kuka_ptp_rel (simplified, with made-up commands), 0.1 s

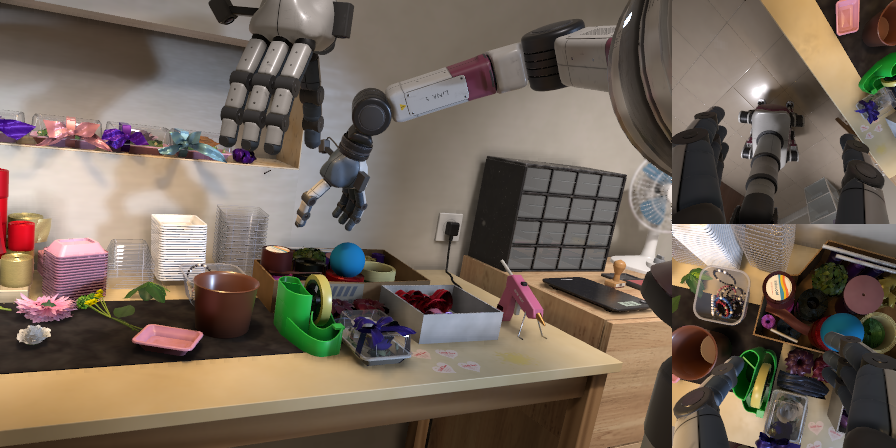R joints 113 66 43 85 83 49 -39, 575 -555 206, 33 -18 -93, -46 -89 1, 92, tips 0 -56 145, 23 53 147, 0 53 147, -23 53 147. L joints 123 2 69 88 124 74 -15, 455 -67 384, 0 0 -100, 0 -100 0, 126, tips 0 76 145, 23 -74 147, 0 -74 147, -23 -74 147. Torso joints 278. Camera 213 461 413, 31 -93 -20, -93 -34 14

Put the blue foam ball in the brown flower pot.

R: PTP_REL {A1 -2.54, A2 -1.27, A3 1.49, A4 -8.40, A5 7.79, A6 3.61, A7 -11.57}
R: GRIP(87.1)
R: SET_thumb({thumb_x 0.0, thumb_y -7.8, thumb_z -0.3})
R: SET_index({index_x 0.0, index_y 6.0, index_z 0.0})
R: SET_middle({middle_x 0.0, middle_y 6.1, middle_z 0.0})
R: SET_ring({ring_x 0.0, ring_y 5.1, ring_z 0.0})
L: PTP_REL {A1 -0.03, A2 -0.03, A3 0.00, A4 -0.10, A5 0.01, A6 0.04, A7 -0.06}
